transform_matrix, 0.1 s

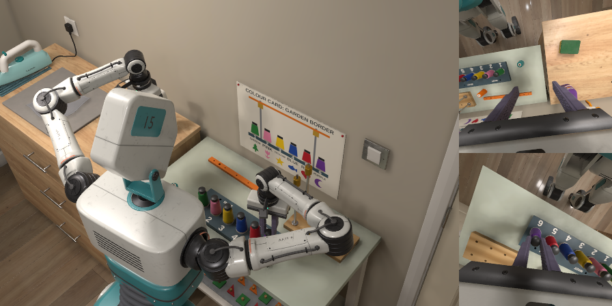R 368 -205 119, 0 0 -100, -21 98 0, 24. L 441 311 328, 9 -1 -100, 14 99 0, 90. Base. Camera -547 -761 1554, 57 43 -70, 56 -83 -6
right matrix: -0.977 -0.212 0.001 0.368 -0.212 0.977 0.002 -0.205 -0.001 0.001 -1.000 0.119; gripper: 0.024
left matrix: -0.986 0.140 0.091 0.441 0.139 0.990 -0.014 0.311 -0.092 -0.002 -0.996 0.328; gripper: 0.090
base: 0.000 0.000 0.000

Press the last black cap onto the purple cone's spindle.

right matrix: -0.977 -0.213 0.001 0.368 -0.213 0.977 0.002 -0.205 -0.002 0.002 -1.000 0.116; gripper: 0.000
left matrix: -0.986 0.140 0.092 0.441 0.139 0.990 -0.015 0.311 -0.093 -0.002 -0.996 0.328
